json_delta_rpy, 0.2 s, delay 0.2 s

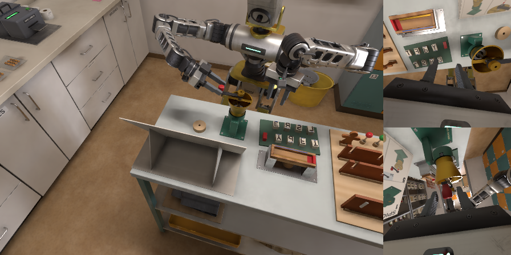R 441 -18 1100, -17 86 -48, -98 -18 2, 46. L 424 193 1121, 0 0 -100, -15 -99 0, 42. Base. Camera 1098 236 1713, -54 -32 -78, -49 87 -2

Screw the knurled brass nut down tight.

{"right": {"position": {"x": 0.9, "y": -25.8, "z": 16.4}}}
